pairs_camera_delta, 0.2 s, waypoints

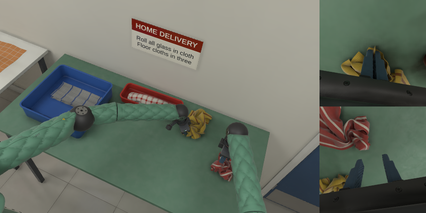R 303 238 1241, -8 63 78, -47 66 -58, 39. L 143 146 1538, 17 56 81, -28 -76 58, 3. Camera 2140, 8 -62 -78

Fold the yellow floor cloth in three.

R: position x=+0 y=+0 z=+0 | L: position x=+0 y=+1 z=+2 grip=-1
